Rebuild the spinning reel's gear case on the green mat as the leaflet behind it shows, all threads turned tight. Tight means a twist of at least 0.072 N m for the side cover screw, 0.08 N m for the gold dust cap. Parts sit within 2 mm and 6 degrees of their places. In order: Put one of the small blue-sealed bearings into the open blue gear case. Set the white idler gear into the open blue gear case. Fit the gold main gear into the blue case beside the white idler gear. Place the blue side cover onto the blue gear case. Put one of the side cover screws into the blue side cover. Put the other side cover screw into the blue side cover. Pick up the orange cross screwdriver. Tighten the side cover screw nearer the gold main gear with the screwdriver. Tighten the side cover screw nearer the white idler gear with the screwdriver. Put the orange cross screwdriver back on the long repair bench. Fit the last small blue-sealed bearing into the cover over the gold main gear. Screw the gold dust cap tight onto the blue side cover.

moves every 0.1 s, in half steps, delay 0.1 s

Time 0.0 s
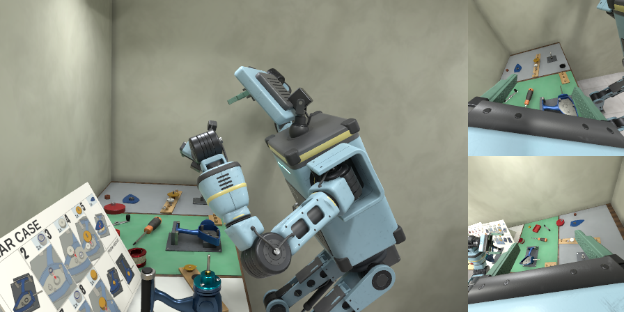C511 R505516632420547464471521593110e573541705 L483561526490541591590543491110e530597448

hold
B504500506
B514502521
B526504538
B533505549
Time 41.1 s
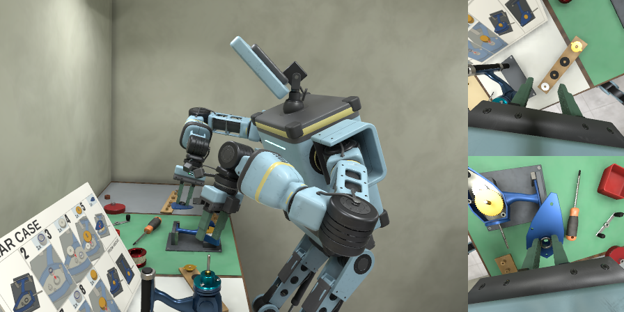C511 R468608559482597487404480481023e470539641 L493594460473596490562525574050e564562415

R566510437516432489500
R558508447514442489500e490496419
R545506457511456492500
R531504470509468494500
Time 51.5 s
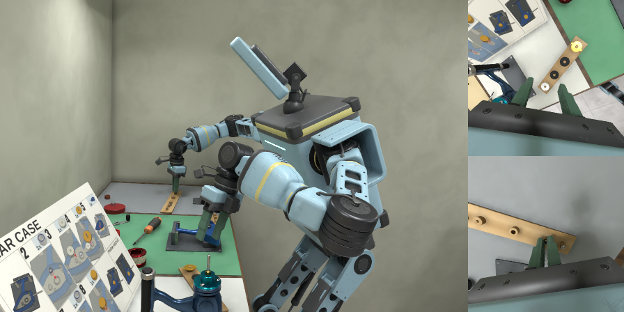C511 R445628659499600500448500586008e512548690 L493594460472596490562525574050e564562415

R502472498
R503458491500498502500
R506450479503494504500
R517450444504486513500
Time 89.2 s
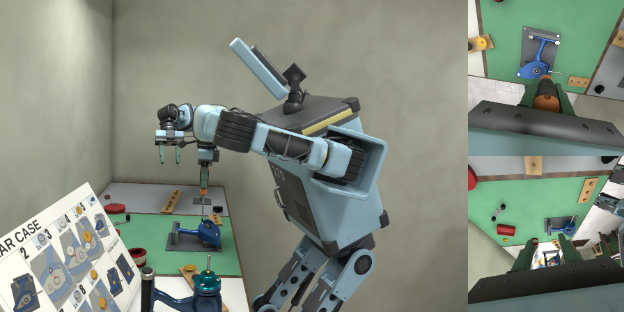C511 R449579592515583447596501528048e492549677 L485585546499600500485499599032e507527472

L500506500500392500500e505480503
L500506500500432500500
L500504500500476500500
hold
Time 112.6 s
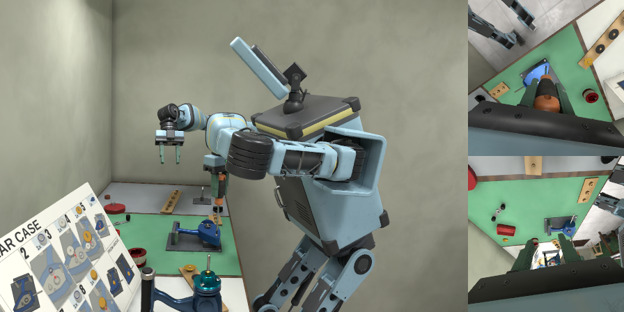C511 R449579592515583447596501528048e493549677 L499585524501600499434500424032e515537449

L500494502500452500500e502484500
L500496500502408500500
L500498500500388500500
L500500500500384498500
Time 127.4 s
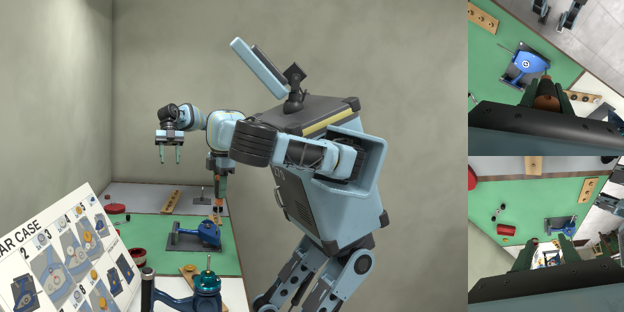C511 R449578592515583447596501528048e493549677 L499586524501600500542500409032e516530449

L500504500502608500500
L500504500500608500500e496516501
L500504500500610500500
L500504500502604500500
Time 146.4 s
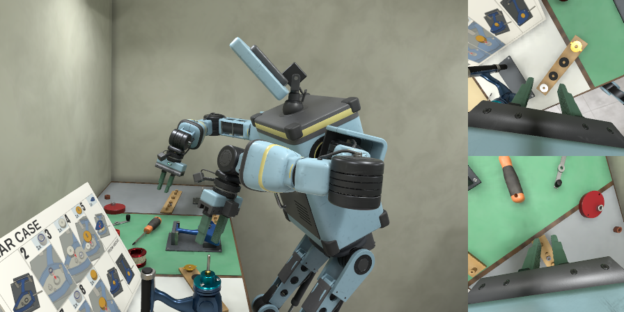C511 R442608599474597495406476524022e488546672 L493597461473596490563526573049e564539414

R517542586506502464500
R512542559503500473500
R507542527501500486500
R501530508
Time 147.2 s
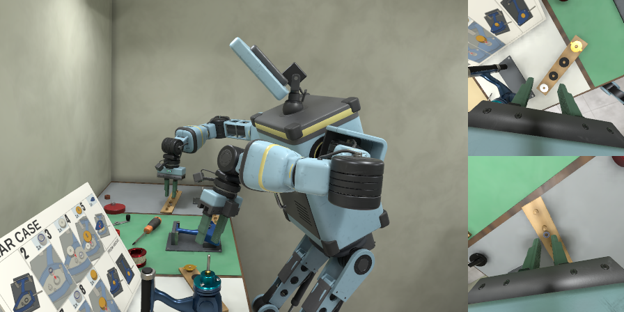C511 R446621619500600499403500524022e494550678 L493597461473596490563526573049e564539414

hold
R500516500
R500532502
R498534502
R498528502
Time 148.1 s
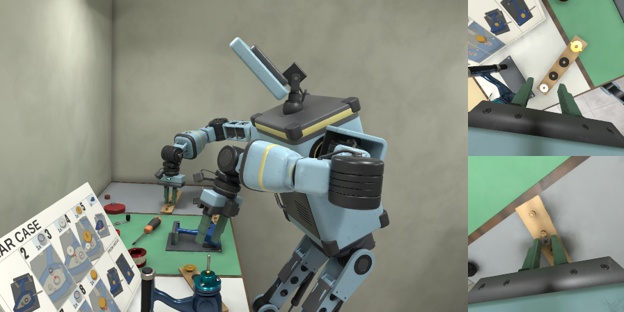C511 R446630619500600499403500524022e493552677 L493597461473596490563526573049e564539414

R500500500500500500478
hold
hold
hold
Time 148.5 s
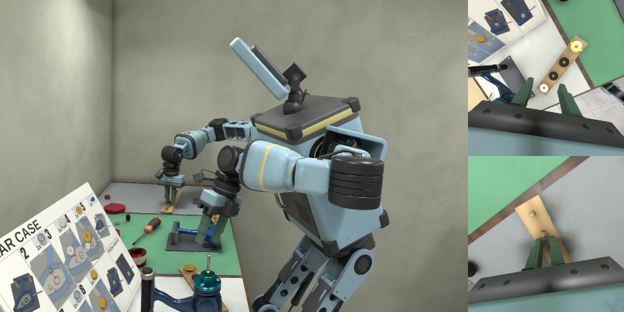C511 R446630619500600499403500524015e493552677 L493597461473596490563526573049e564539414

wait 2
R500488500
R502472500e503484504
R503456493501498504500
R509446480501494508500
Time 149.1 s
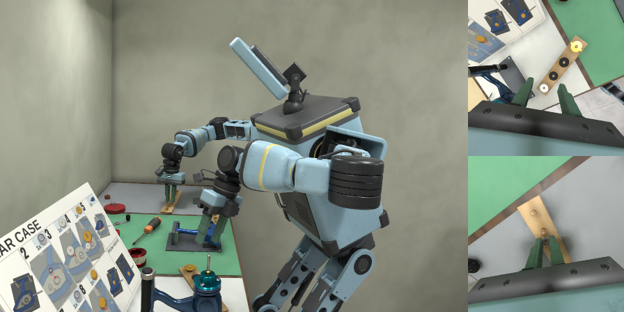C511 R446626619499600499403499524015e493551678 L493597461473596490563526573049e564539414

R522444451501484516500
R535442421499474527500
R545448401497468529500
R550456392496464525500e463488466
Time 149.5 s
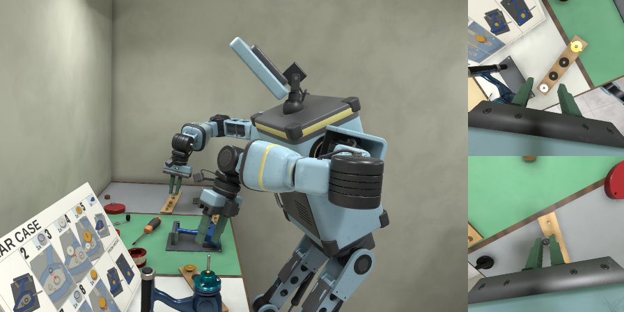C511 R452613606484599498402484510015e493548678 L493597461473596490563526573049e564539414

R553470389497464517500
R555482389498464511500
R559492388499462504500
R561498386500462498500e437496406
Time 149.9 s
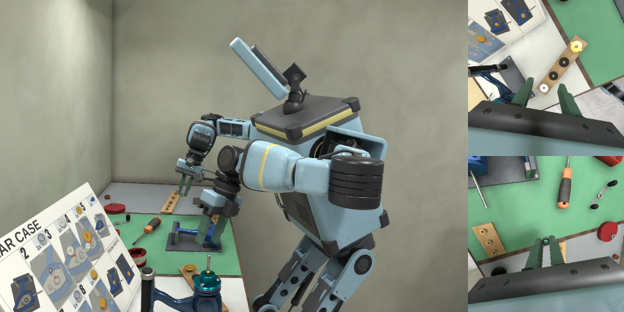C511 R464607582473596490406472483015e483547667 L493597461473596490563526573049e564539414

R563500385503462493500
R564500389506462491500
R564504393511462484500
R565506397517464479500
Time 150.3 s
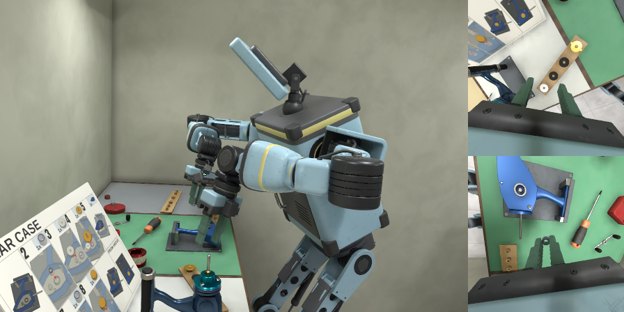C511 R479607557482598487413479455015e470546643 L493597461473596490563526573049e564539414

R557506411519468478500e483498369
R546510429517474481500
R529522458510484488500
R512532486
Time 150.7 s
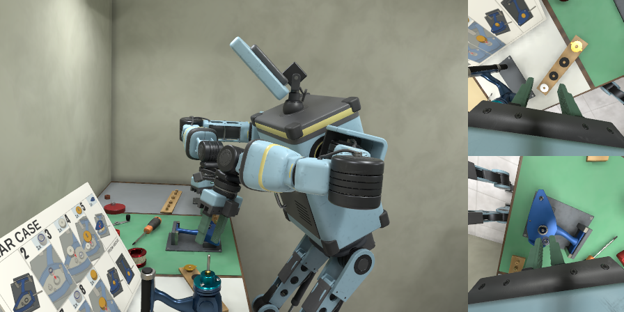C511 R490610539499600499424498435015e465547615 L493597461473596490563526573049e564539414

R502520498
R498506500500500500500
hold
R500500500
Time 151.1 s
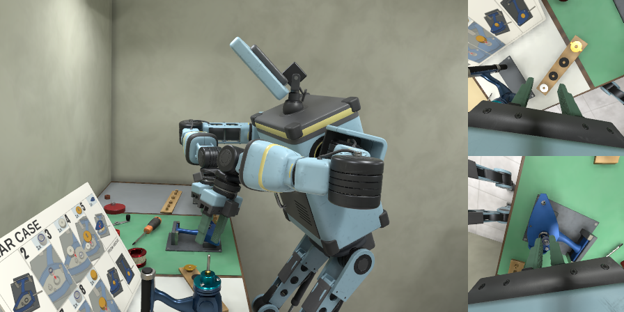C511 R490613539499600500425499434015e465550612 L493597461473596490563526573049e564539414

hold
hold
R502510502500504500500
R505520505500510500500
R505520503500518500500
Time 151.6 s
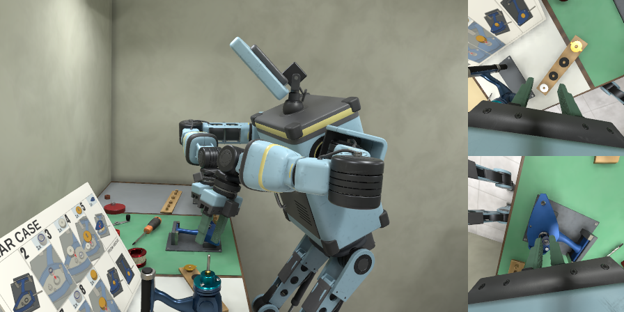C511 R491614539499600500424499435015e465550612 L493597461473596490563526573049e564539414

R502514502500524500500
R500510500500524500500
R500508500500520500500
R500504500500516500500
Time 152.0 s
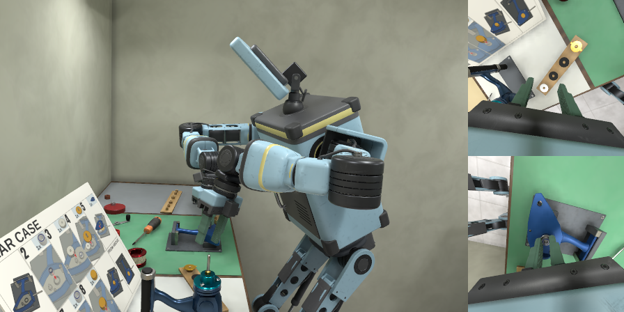C511 R491617539499600500414499448015e466553612 L493597461473596490563526573049e564539414

R500504500500512500500
hold
R500504500500502500500
hold
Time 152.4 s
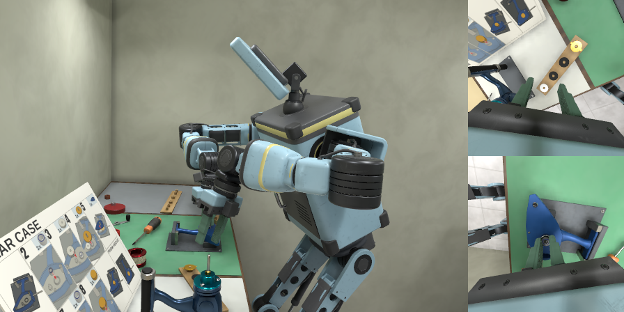C511 R491618539499600500410499456015e466553612 L493597461473596490563526573049e564539414

hold
R500500500
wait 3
R500500500500500500510
R500500500500500500508
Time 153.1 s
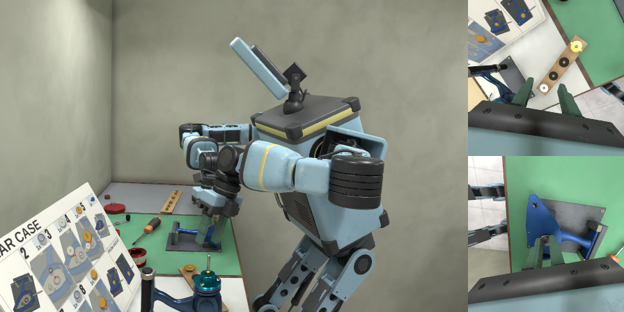C511 R491618539499600500410499457015e466553612 L493597461473596490563526573049e564539414

hold
hold
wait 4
R500476500
R493452507498498502507
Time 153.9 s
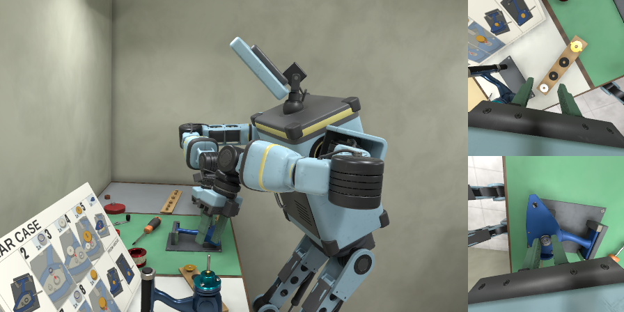C511 R491618539499600500410499457023e466553612 L493597461473596490563526573049e564539414

R468452536494496509500
R441466567489494518508
R426480586488492524500
R419490594490490524504
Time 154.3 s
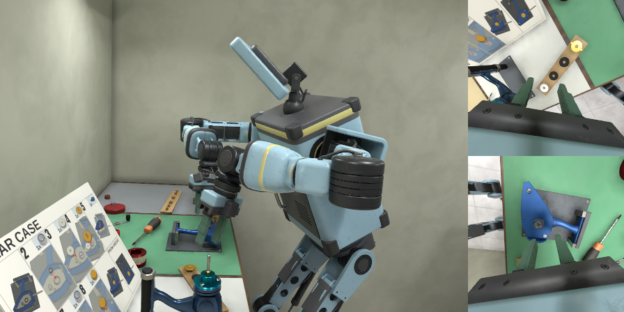C511 R484608547492600495412491454036e466547623 L493597461473596490563526573049e564539414

R419494594493492519500e536486622
R421494595499492516500
R422494597502492514500
R422496597506492511500
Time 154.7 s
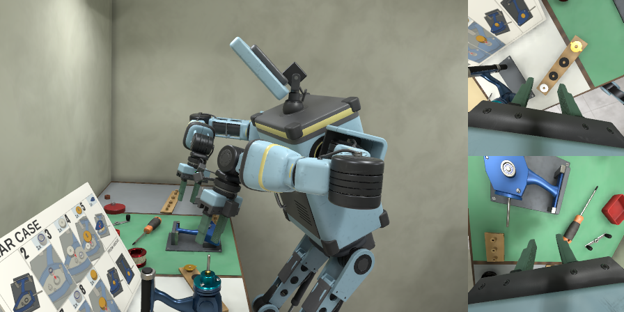C511 R467606567477597488418475449040e473545651 L493597461473596490563526573049e564539414

R422496597510492508500
R424494597510492508500e545490559
R424494597511492506500
R424494599511492504500
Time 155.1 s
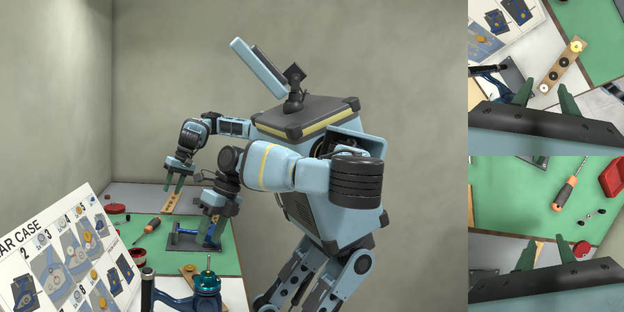C511 R450605589471595492423472443040e484544668 L493597461473596490563526573049e564539414

R426496598511492502500
R426496598511492502500
R426496596510492500500
R429496594510494498500e510492508
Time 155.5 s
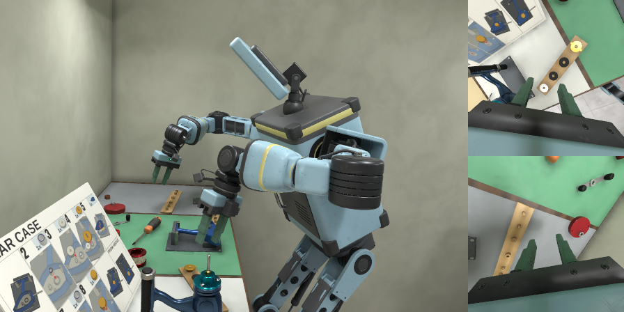C511 R433604611470595498427475436040e492544676 L493597461473596490563526573049e564539414

R438496584509494496500
R447494570508494497500
R462498551506496497500
R474498535504496497500
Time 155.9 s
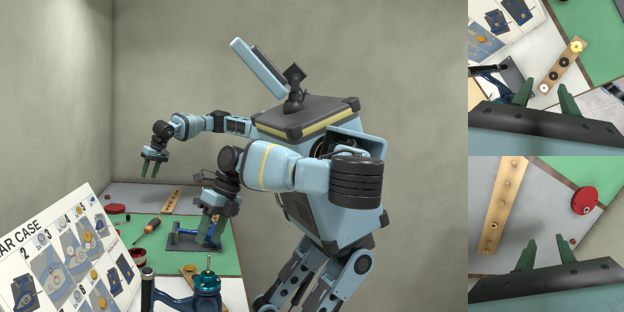C511 R419603629473596502430482431040e493543677 L493597461473596490563526573049e564539414

R485500519
hold
hold
hold
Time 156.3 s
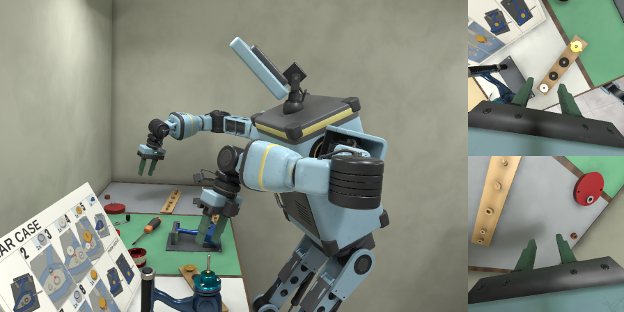C511 R415603634474596503431484430040e492543677 L493597461473596490563526573049e564539414

B501501503
B503504513
B507508527
B510513541
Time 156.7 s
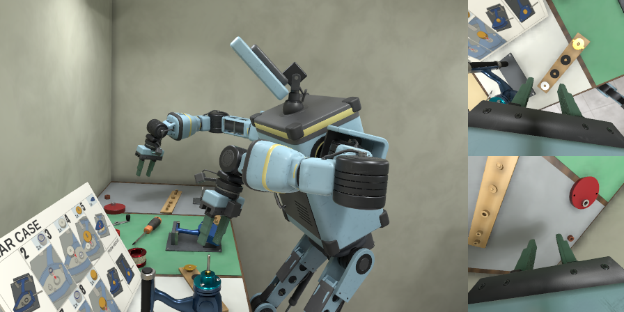C511 R413603629474596502433483428040e490543675 L495597458473596489561526575049e566539413

B513517553
B515520562
B516522568
B517523571
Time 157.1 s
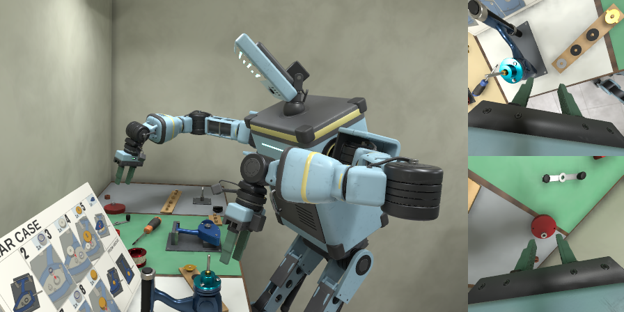C511 R400603589474596498446484417040e470543651 L511597435475596485547526584049e586539404

B517524572
B516523569
B515520564
B513517556
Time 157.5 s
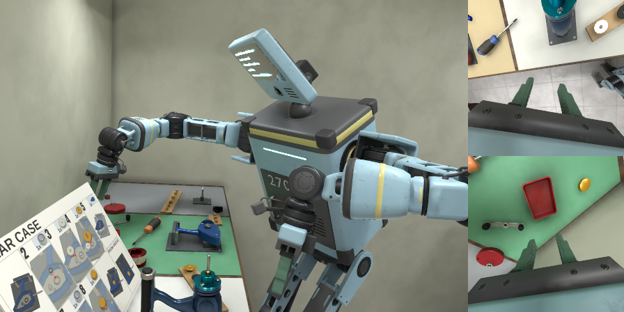C511 R394603543475596493463484409040e449543612 L532597413479596480530526592049e616539396

B511515546
B508511533
B505506520
hold
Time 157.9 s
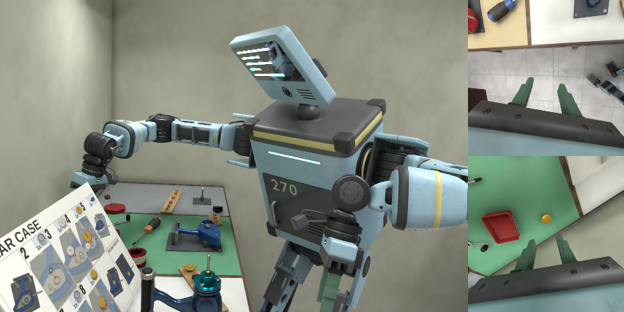C511 R396603506476596490477484404040e440543584 L553597399482596477516526595049e637539395

R499500504
hold
hold
hold
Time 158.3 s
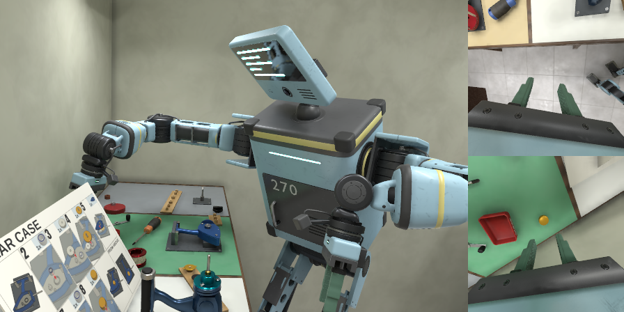C511 R396603505476596489478484404040e440543582 L553597399482596477515526595049e638539395

hold
hold
R493522497506500485500
R485544494513500473500
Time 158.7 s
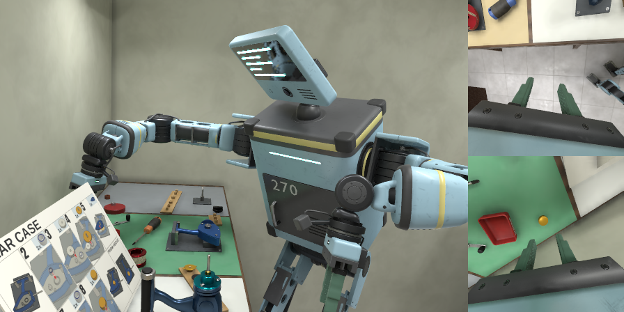C511 R396603505477597490478484404040e440543582 L553597399482596477515526595049e638539395

R484560492514498469500
R486566492512498470500
R493558497507500481500
R498542499
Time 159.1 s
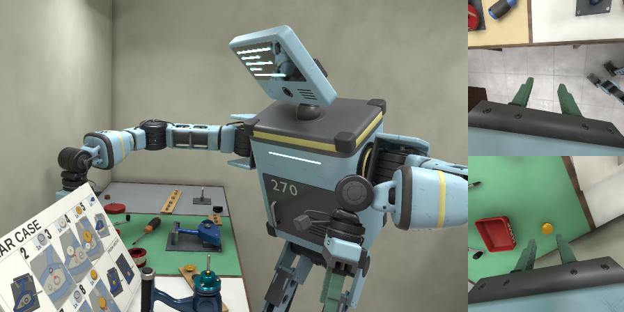C511 R393617503500600499476499403040e437547568 L553597399482596477515526595049e638539395

R499522502
hold
hold
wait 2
R499520497
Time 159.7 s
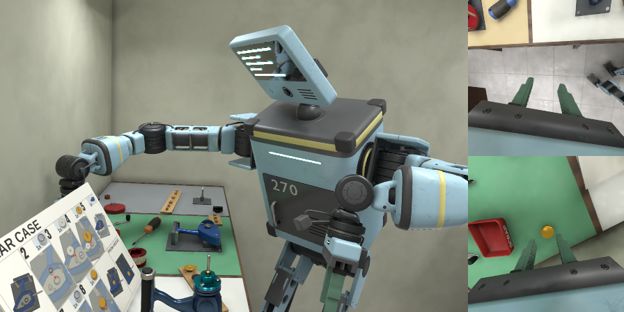C511 R392621504500600500476500403040e437550565 L553597399482596477515526595049e638539395

R500540496
R500544496
R499536497
R499528497
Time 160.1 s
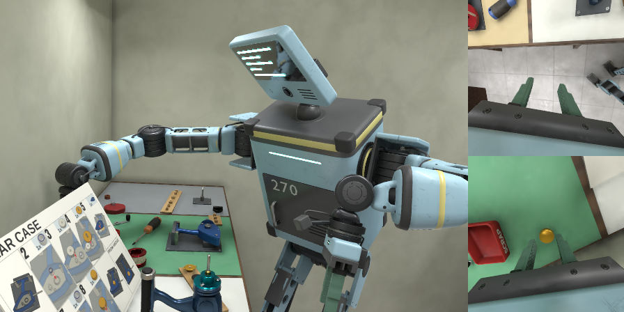C511 R392627503500600500476500403040e437553563 L553597399482596477515526595049e638539395

R501518498
R500508500
hold
hold
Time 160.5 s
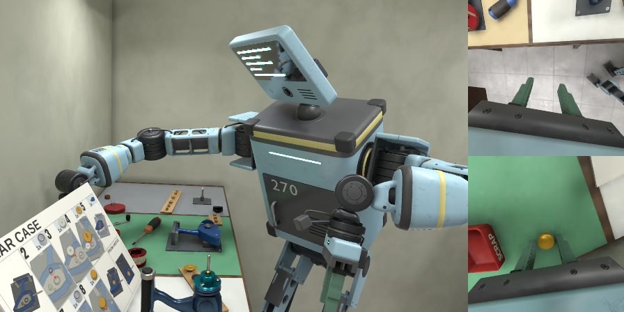C511 R392632502500600500476500403040e437555562 L553597399482596477515526595049e638539395

R500500500500500500460
hold
hold
hold
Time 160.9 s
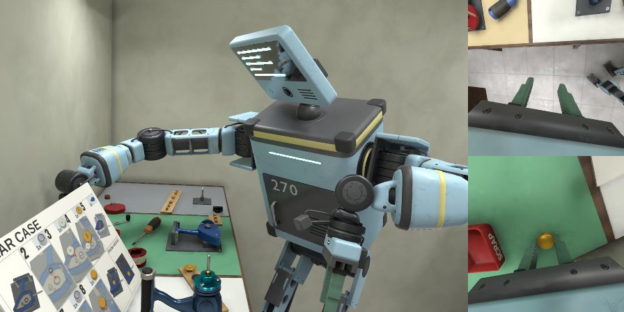C511 R392632503500600500476500403031e437555562 L553597399482596477515526595049e638539395

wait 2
R502474501
R508448501499496502500
R528442507498486510500
R547450512497476518500e506466571
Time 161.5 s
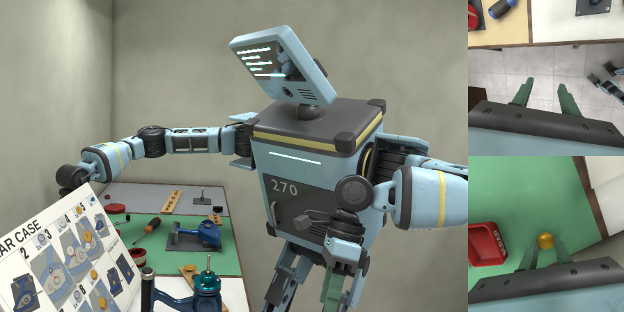C511 R393626503499600499477499403031e437552564 L553597399482596477515526595049e638539395

R558452516496470520500
R571452515496464522500
R583452513495458524500
R598460508496452520500
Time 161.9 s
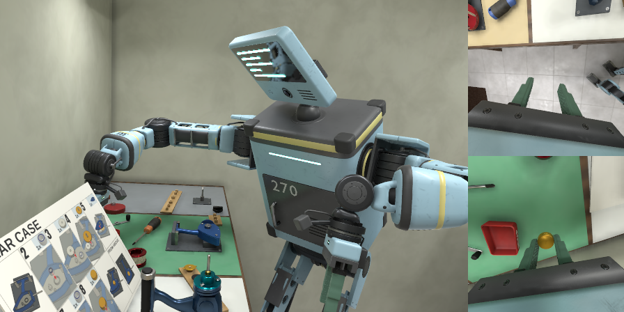C511 R406615506484599494500494400031e439546581 L553597399482596477515526595049e638540395

R609466502500448517500
R615478492504444512500
R621486483505442509500
R620494479509440506500e493490480
